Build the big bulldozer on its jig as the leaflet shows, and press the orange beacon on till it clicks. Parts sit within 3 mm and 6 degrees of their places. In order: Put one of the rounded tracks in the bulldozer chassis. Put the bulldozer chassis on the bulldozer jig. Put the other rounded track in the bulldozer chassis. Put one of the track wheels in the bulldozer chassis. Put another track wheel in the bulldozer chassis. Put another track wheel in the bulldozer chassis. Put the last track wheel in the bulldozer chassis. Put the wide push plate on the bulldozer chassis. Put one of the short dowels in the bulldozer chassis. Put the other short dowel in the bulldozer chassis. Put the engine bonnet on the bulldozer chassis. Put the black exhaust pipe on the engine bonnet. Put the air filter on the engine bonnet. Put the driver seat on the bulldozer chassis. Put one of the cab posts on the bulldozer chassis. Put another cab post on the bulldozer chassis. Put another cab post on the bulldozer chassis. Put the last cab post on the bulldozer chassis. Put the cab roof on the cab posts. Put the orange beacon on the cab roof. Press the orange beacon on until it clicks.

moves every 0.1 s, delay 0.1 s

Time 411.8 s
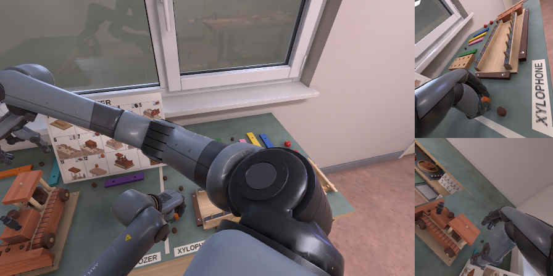C542 R372600341500600500409500460072t517503624i528591625m506591624r487540567e475577329 L474654324500600500446500416008t517466623i525441624m506442624r487460559e424602222 E442542

R506494509 L500486500
R510491516 L499481500
R513488522 L496477501500499500500r500499498
R517484527 L486479501500495500500
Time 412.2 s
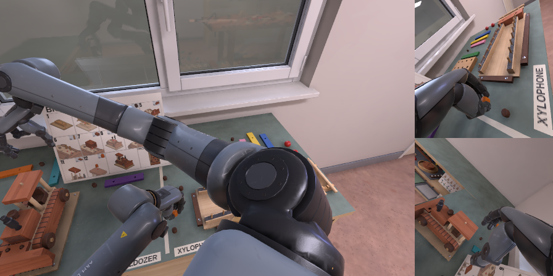C542 R376596347500600500409500460072t517503624i528591625m506591624r487540567e477575332 L473646324500600500447501415008t517466623i525441624m506442624r487458558e421600222 E442542

R519482530 L476482501500491500500
R518483527 L465483501500488500500
R514486523 L457482502501485500500
R510490516 L453481502501483500500
